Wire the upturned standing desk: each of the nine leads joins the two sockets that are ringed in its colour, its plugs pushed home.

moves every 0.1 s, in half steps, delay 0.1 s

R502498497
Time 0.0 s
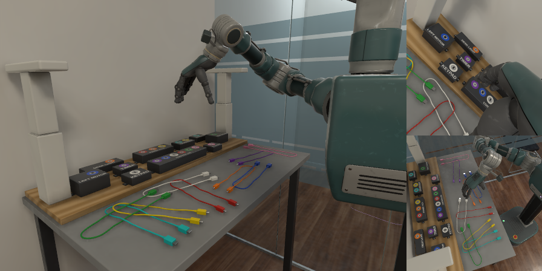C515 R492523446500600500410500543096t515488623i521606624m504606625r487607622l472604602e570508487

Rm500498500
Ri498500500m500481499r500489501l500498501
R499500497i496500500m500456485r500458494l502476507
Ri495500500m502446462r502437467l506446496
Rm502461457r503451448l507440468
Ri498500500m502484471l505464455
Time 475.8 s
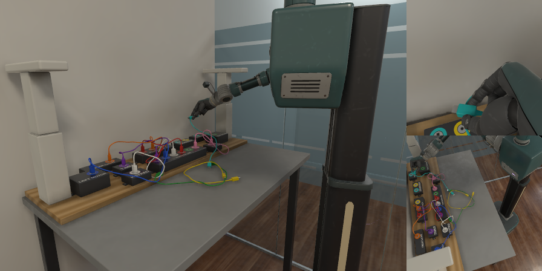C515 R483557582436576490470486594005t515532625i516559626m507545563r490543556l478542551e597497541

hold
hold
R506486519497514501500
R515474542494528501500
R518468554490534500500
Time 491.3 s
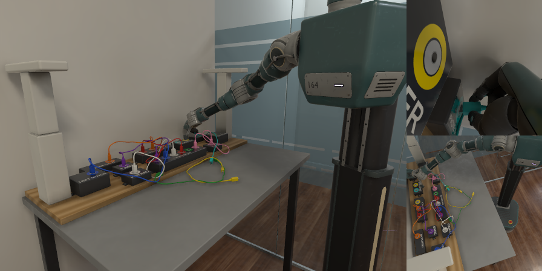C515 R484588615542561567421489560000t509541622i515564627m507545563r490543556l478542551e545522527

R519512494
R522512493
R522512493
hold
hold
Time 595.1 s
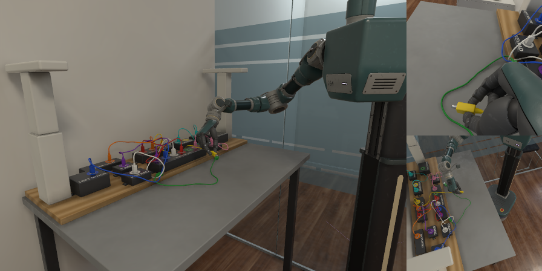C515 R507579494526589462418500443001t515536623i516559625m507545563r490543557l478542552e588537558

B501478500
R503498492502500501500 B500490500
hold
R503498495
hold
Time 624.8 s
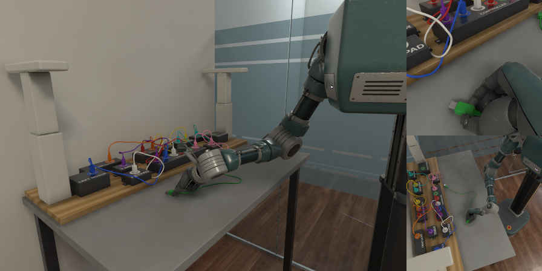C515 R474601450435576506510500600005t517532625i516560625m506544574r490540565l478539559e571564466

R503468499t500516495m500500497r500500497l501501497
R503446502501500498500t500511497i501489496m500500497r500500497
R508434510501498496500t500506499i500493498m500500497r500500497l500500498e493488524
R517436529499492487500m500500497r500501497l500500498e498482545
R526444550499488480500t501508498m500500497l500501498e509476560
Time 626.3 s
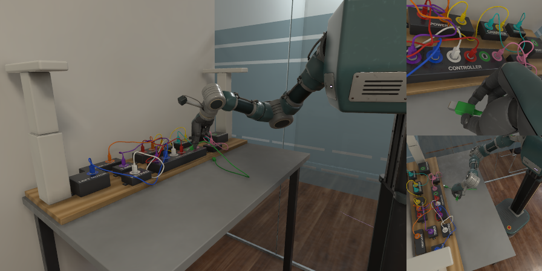C515 R490568486485599496474500597005t516533625i516561626m507545564r490542557l479541552e575542501

R505474559511478471500
R503478558512478469500
R497482557513480470500
R496486555515480471500
R492490553517478473500t501508498i501492498
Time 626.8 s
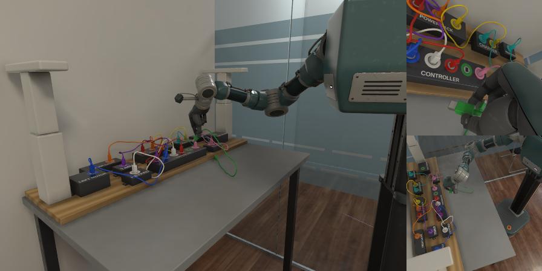C515 R492562503512599506457500590005t516533625i516561626m507545564r490542557l479541552e573532508

R489492551517478473500
R486496549518478474500t501510497i501490497m500500499r499501500
R482500546520478475500t501508498i501491497
R478504546520480475500t501509497i502490496r500501499
R476508544522480476500t500508498i501492497
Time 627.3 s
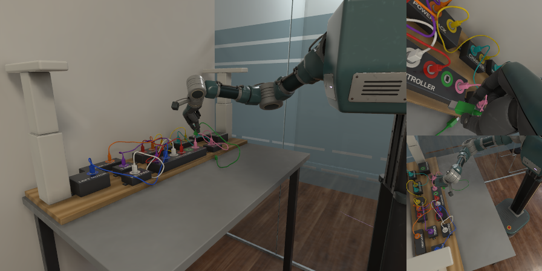C515 R489561518533591525440500580004t517533625i515560626m507545564r490542557l479541552e568526509

R473512542522478476500t500510497i501491497l500501499
R471514541523478477500t500511497i501489497
R468516536523480482500t500513496i502487496
R468522532521480483500t500514495i502486495m500500499
R477534523516486487500t501516495i503484494
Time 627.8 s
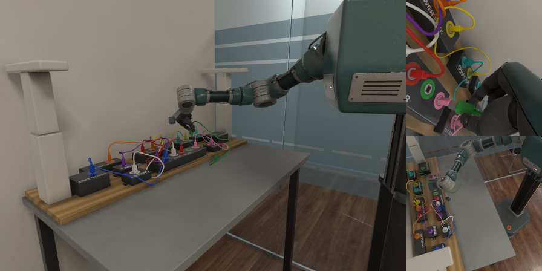C515 R482564530545575548426500568004t517533624i516560625m507545563r490543556l478542551e560523507

R488548514510490492500e483510486
R495550504505494496500
R500538500503498499500t500514496i502486495
R502522497t500509497i501490497
Rt500506498i501493498
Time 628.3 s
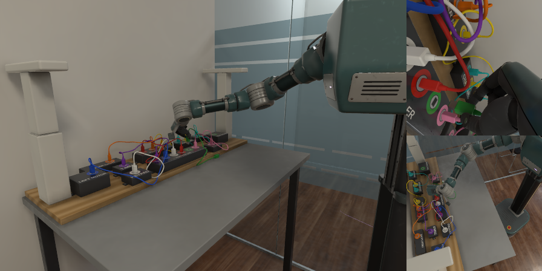C515 R478573535546567558421500562004t517534624i516560625m507545563r490543556l478542551e557526503

Rm500500501l500500501
Rr500500501
hold
hold
hold
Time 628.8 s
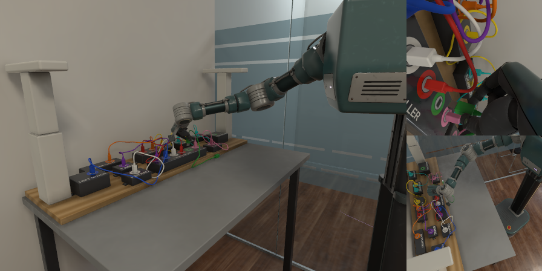C515 R478576535546568558421500562005t517533624i516560625m507545563r490543557l478542552e557526503

hold
hold
hold
hold
hold
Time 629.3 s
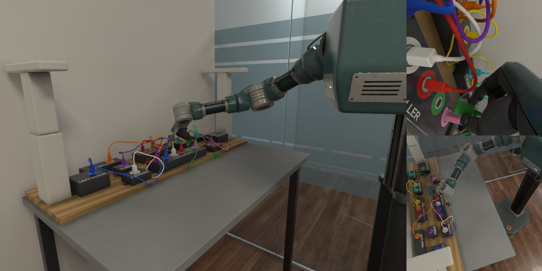C515 R478575535546568558421500562005t517533624i516560625m507545563r490543557l478542552e557526503

hold
R500508490507494493500
R499518484512488486500
R499522487510490490500
R501516496505494496500
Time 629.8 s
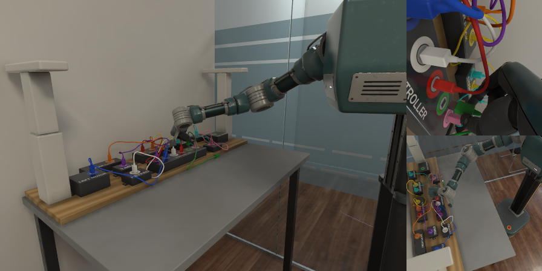C515 R478578533546562564418502558005t517533624i516560625m507545563r490543557l478542552e556527502

R503510499501494498500
R503506502500494500500
R504504505500504500500
R503502507500512500500
R502502504500502500500
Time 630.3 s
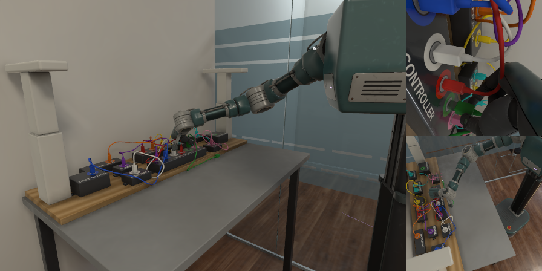C515 R478581534547561564418502557005t517533624i516560625m507545563r490543557l478542552e556528501

R503502502500490500500
R504502501500498500500
R501502496500510500500
R498502492500508500500
R503504492500498500500t500508498i501492497m500500501l501499500
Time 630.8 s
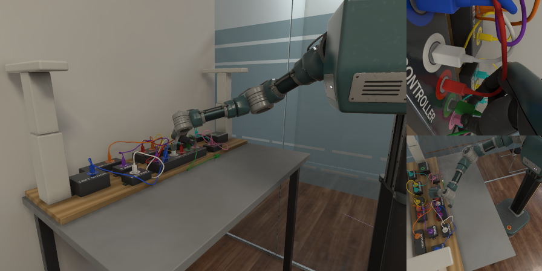C515 R478581535548561563419502559005t517533624i516560625m507545563r490543557l478542552e555529500

R507502497502494501500t500510498i501490497
R506502499t501511497i502488496m499500500r499500499
Rt501512497i502487496m500500499l500501499
Rt502514496i503485495
Rt502515495i503484494
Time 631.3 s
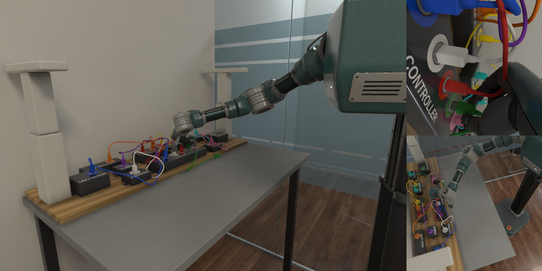C515 R478582534546561565418501557004t516533624i516560625m507545563r490543556l478542551e556529501

hold
R504502498t502519493i503480492
R505508496500502500500t504530487i506470485m500500501l501499501
R508514496t505536482i508464480
R509518494498498499500m499500500
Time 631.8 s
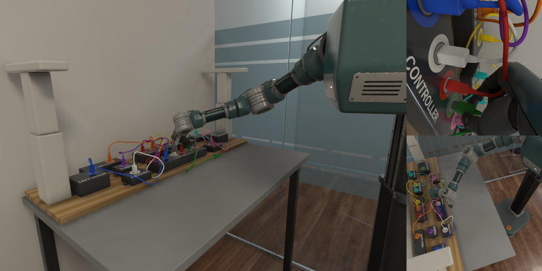C515 R479582534546561564418501558003t516534624i516560625m507545563r489543556l478542551e556529500

R511518495498496499500i508464479m500500499l500500499
R509520494498504499500
R508522496498512499500
R509522494499508497500t504536481i508464480
R512522494499498497500
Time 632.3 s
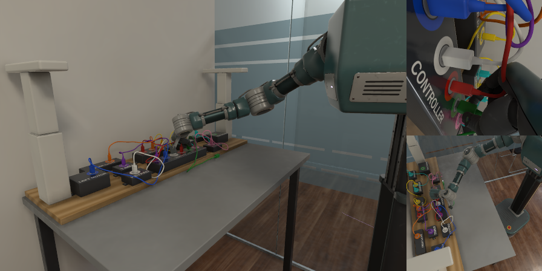C515 R479583534548561563421500561002t516536624i515561625m507545563r489543556l478541551e555530499

R510522492
hold
R509520497
R513520499
R512520496
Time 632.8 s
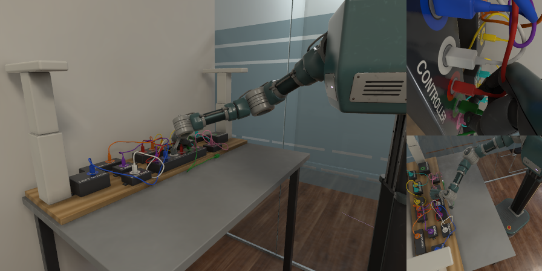C515 R479584534547561564419499559001t514537623i515562625m507545563r489543556l478541551e555531499

R509520494
hold
R511520495
R509520497
hold
R509518497
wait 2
R507514497t503518493i504479492
R505508496t500501500i500499500
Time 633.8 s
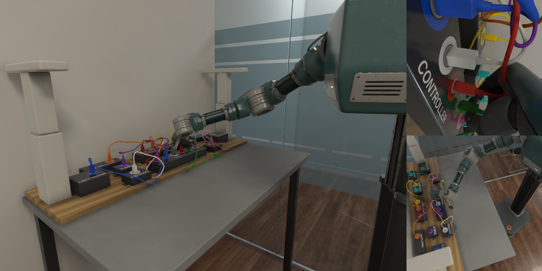C515 R479584534547561564419500559001t513537623i515562625m507545563r489543556l478541551e555531499

R502502497t500499500i500501500
R501494498496498499500t501498500i500501500
R502482504486500510500t501498500i500501500e512484521
R504474508476504520500t501498500i500502500
R504470512470506525500t501493500i500503499m500499504r500499502l500500502
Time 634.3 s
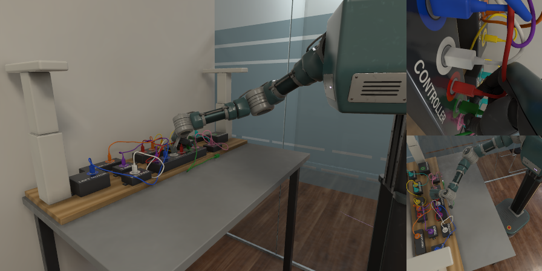C515 R479584534546564561419502559006t513534623i515565626m507545563r489543556l478541551e557530501

R502472511471506524500t501494501i500501500r500498506l500499503
R501482506483504515500m499500506r500499505l501498506
Rt501498501i500499500m499500506l501499503
R501500496499500502500r500500502
Rm500499504r500500502l500500502
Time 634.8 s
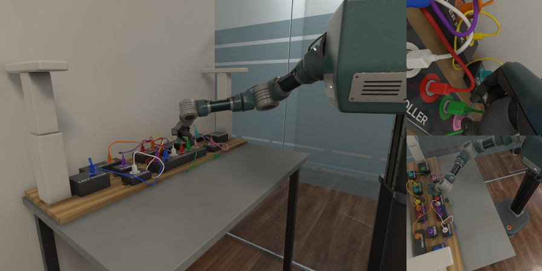C515 R479579536537581546421500562013t514527624i515567626m506544569r490541562l478540556e563527506

Rt500504500i500496500m500500503r500499504l501499504
R501498498t500506500i500495500
R499498497t500506500i500494500
Rt500505500i500494500
Rt500505500i501494500
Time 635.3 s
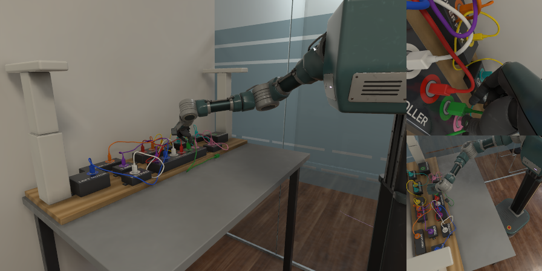C515 R478579536536581546421500562006t515532625i515562626m506543574r490540566l479539560e563527506

R503504495t500505500i501494500
R507510493t500506500i501494500
R510514492t501501499i501493499
R512518494t501504498i501494498
R513522495t502509497i502489496m500500498r500500498l500501498
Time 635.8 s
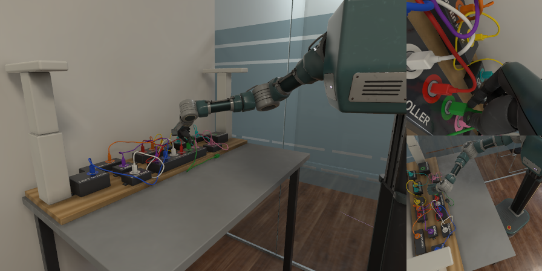C515 R479579535536581546421499562000t514537625i516558627m506543574r490540566l479539560e563527506

R513524495t502510497m500500497r500500497l501500497
R513524492t502508498i502489496m500500497l501500497
R511526491m500500497r500500497l500500498
Rm500500497l500501498
R507524493t502508498i502487496m500500497r500501498
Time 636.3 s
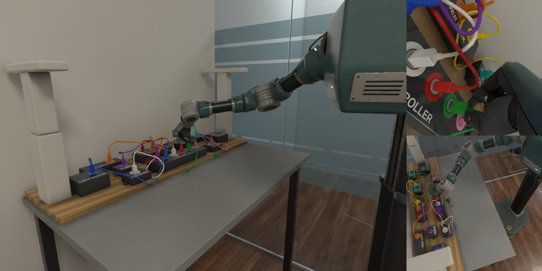C515 R479580534535581547421498562000t513538624i515560626m506544570r490540563l479539556e564528506

Rt504510498i502485496r500501498l500501498
R507516497t506510497i503483495m500500498r500501498
R507514500t506511497i503482494m500500497r500501498l500501498
R504512501t506512496i503480493r500501498
R503508502
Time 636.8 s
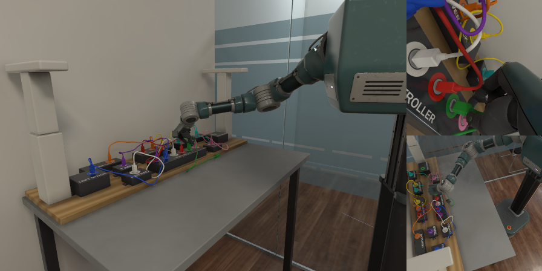C515 R479581534535581547421499562000t510539624i515561627m506544567r490541560l478540554e564528506

R502508501t506513496m500501498r500501498l500501498
R502508501
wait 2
R503506499t505513496i502485495
R503502499t505504498i501494497m500498503r500499502l500500502
R501500498t504494500i500504499m500497506r500498506l501497505
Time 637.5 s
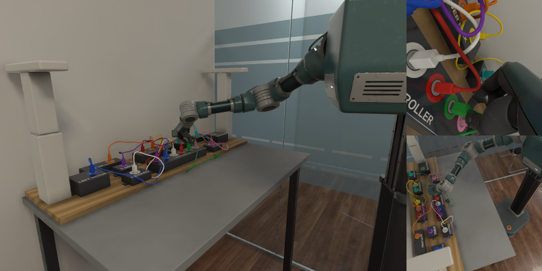C515 R479580535536581546422500562000t511537624i516559626m506545564r490543557l478542551e563528506

R501496498t504491500i500508499m500499505r500498508l501496506
R501494498t504491501i499509500m500500503l501498506
R501492498t503492501i499505500m500500502r500499503
R500490500t501498500m500500502r500500502
R499492502m500500502r500500501
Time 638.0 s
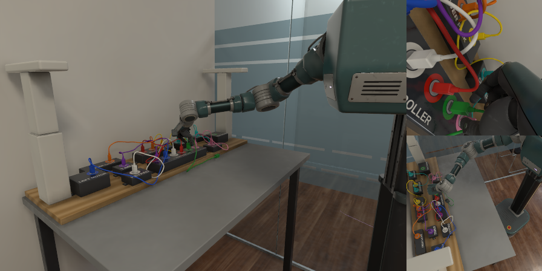C515 R479580535536581546421500562014t515526625i515567625m506543570r490540565l479539559e563527506

Rm500500502
R501498498t499501500m500500502
hold
Rm500501502
Rt500502500i500497500
R501498498t500505500i500495500
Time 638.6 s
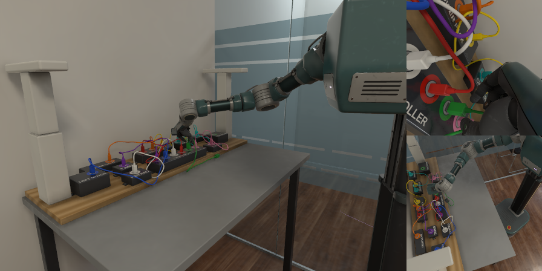C515 R479579536536581546421500562013t515527624i515567625m507543574r490540566l479539559e563527506

R499498497i500495500
Rt500504500i501495500
Rt500504500i501495500
Rt500504500i501495500
Rt500504500i500495500
